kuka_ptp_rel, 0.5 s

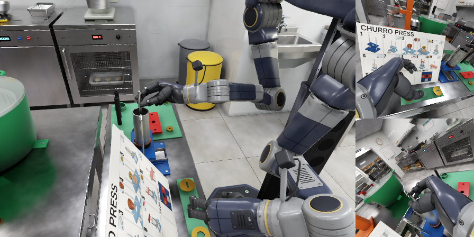R joints -106 24 76 103 -83 -53 135, 518 -39 263, 91 30 -29, 31 -95 2, 13, tips 16 31 125, 25 60 126, 7 60 125, -10 43 56, -22 41 51. L joints -1 16 61 106 49 -114 -15, 387 287 191, 7 -74 -67, -100 -9 0, 59, tips 15 -9 124, 23 -84 125, 6 -84 125, -10 -41 66, -21 -39 60. Torso joints 615. Base. Camera 532 580 643, -17 -79 -59, -98 18 4

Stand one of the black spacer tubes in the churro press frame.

R: GRIP(36.7)
R: SET_thumb({thumb_x -0.5, thumb_y -4.9, thumb_z 0.0})
R: SET_index({index_x -0.6, index_y 7.0, index_z -1.0})
R: SET_middle({middle_x -1.0, middle_y 7.9, middle_z -0.1})
R: SET_ring({ring_x 0.2, ring_y -1.5, ring_z 6.5})
R: SET_little({little_x 0.5, little_y -1.2, little_z 4.8})
L: GRIP(59.2)
